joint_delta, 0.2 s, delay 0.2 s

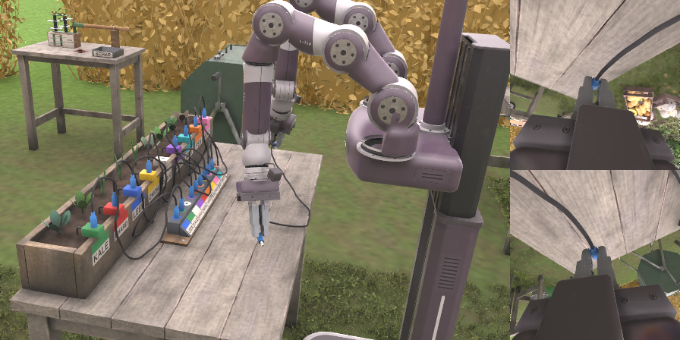R joints 0 38 20 121 -102 25 25, 379 -284 126, 11 -42 -90, 96 -19 21, 12. L joints -3 47 16 118 -65 26 6, 326 264 94, -18 41 -90, -89 -46 -3, 12. Torso joints 773. Base. Camera 151 1338 716, 16 -91 -39, -98 -20 5

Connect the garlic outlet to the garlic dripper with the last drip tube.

R472453443495599399510495 L556462416555716405346495 B500500500
